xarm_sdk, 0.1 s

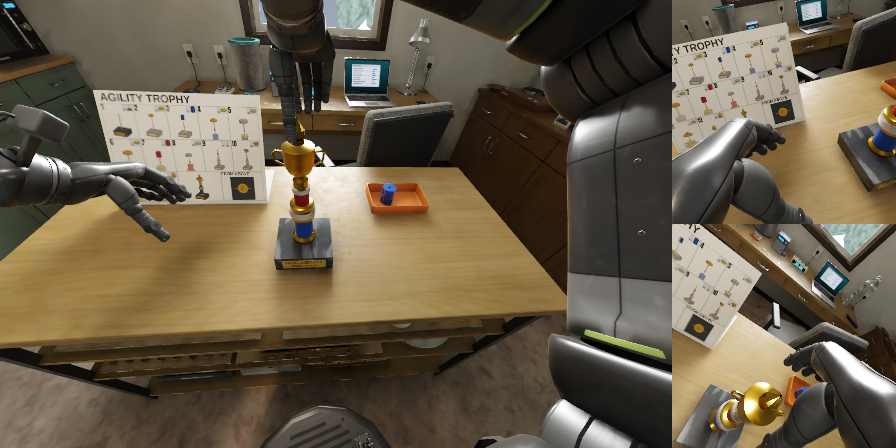R 521 -92 330, 0 -1 -100, 94 -34 0, 96, tips 15 -11 123, 21 103 125, 4 105 126, -13 104 121, -27 99 105. L 524 143 183, -8 -46 -88, -98 17 0, 90, tips 15 6 125, 21 -99 126, 4 -99 125, -13 -99 122, -27 -99 105. Base. Camera 156 -27 469, 65 -26 -71, -32 -95 5
right.set_servo_cartesian([521.4, -91.6, 330.1, 179.9, 0.6, 70.3])
right.set_gripper_position(850)
right.move_thumb(14.6, -10.8, 123.4)
right.move_index(21.0, 103.5, 124.9)
right.move_middle(3.8, 104.6, 125.6)
right.move_ring(-12.7, 104.4, 121.3)
right.move_little(-27.2, 99.2, 104.9)
left.set_servo_cartesian([523.9, 142.8, 183.1, 179.9, -28.0, -100.0])
left.set_gripper_position(801)
left.move_thumb(15.1, 6.1, 124.5)
left.move_index(21.5, -99.5, 125.6)
left.move_middle(4.0, -99.4, 125.2)
left.move_ring(-12.6, -99.5, 121.7)
left.move_little(-27.4, -99.3, 105.0)
base.move(0.0, 0.0, 0.0)

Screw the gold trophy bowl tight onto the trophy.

right.set_servo_cartesian([500.6, -124.1, 357.3, 179.9, 0.6, 70.3])
right.move_thumb(14.6, -10.6, 123.5)
right.move_index(21.1, 103.8, 124.8)
right.move_middle(3.8, 104.9, 125.6)
right.move_ring(-12.6, 104.7, 121.2)
right.move_little(-27.9, 102.7, 102.8)
left.set_servo_cartesian([524.0, 143.2, 183.0, 179.9, -27.9, -100.0])
left.set_gripper_position(805)
left.move_thumb(15.2, 6.2, 124.5)
left.move_index(21.4, -98.6, 125.5)
left.move_middle(4.1, -99.2, 125.2)
left.move_ring(-12.6, -99.5, 121.6)
left.move_little(-27.6, -99.6, 105.0)
